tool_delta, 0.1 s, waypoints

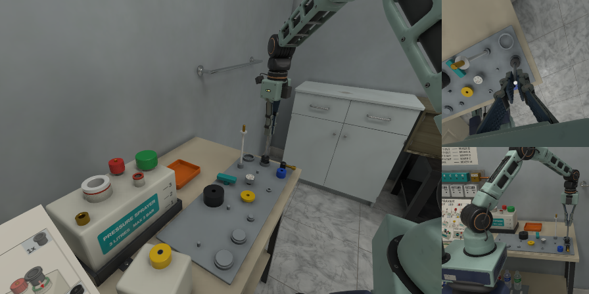R 190 312 724, 1 100 0, 66 -1 75, 9. Base. Camera 1232, 2 47 88, 100 -3 0

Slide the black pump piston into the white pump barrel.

R511438430500501500491 B500500500
